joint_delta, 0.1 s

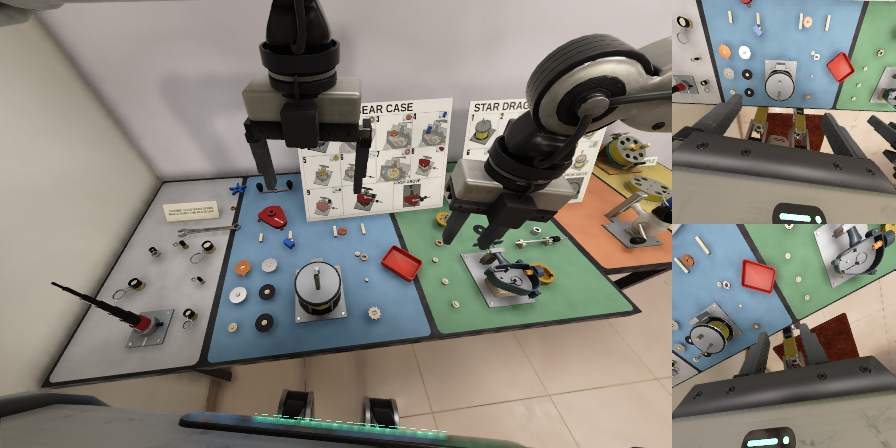R joints 120 51 -114 128 -75 80 -102, 335 -181 1027, 0 0 -100, -12 -99 1, 42. L joints 114 26 -93 109 -67 90 -98, 358 53 1106, 0 0 -100, 0 -100 0, 110. Torso joints 437. Base. Head 4 50. Camera 117 6 1305, 64 5 -77, 7 -100 0

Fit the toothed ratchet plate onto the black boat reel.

R447446473524434432608500 L477582475543463492456500 B500500500
